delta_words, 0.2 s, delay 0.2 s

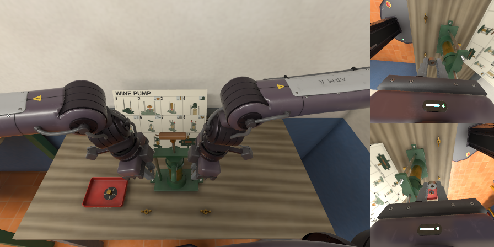R 30 496 230, -26 97 0, 0 0 -100, 21. L -104 495 231, 26 96 0, -1 0 100, 21. Base. Head -10 50. Camera 777, 0 77 64, 100 0 0

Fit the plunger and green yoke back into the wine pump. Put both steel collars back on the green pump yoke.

R right 3 up 25 away 78 tipaway 0 close 2 L left 5 up 25 away 77 tipaway 0 close 2 B500500500
